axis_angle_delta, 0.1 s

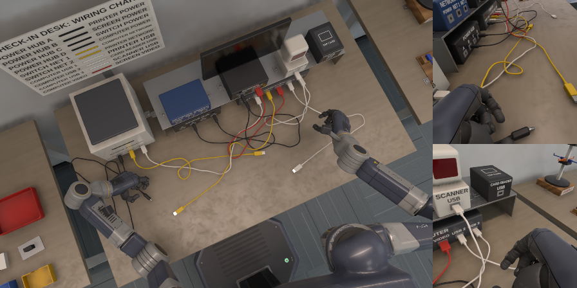R 421 -410 890, 39 25 -88, 54 -84 0, 13, tips 15 27 124, 15 67 125, 7 43 74, -10 40 66, -21 39 59. L 464 249 785, -42 -20 -88, -42 91 0, 11, tips 17 -28 107, 18 -65 108, 6 -44 74, -10 -40 66, -22 -40 59. Base. Camera 302 36 1996, 17 -8 -98, -42 -91 0

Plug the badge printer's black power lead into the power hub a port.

right position: 0.0 0.0 0.0; gripper: 1.3; thumb: 0.0 0.0 0.0; index: -0.1 0.0 0.0; middle: 0.0 0.0 0.0; little: 0.0 0.0 0.1
left position: -1.1 -0.5 -1.2; rotation: 0.07 0.10 0.99 0.5; gripper: 1.1; index: 0.0 0.0 0.0; middle: 0.0 0.0 0.0; ring: 0.0 0.0 0.0; little: 0.0 0.0 -0.1
base: 0.0 0.0 0.0
